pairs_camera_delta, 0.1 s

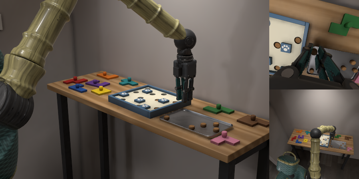R 202 26 1613, 3 95 31, 60 23 -76, 19. Base. Camera 597, -1 -95 -31

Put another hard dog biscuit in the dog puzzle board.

position x=-23 y=-16 z=+48 rotation rx=+0.1 ry=+0.0 rz=+0.1 grip=-5 | base forward=+0 left=+0 turn_left=+0.0
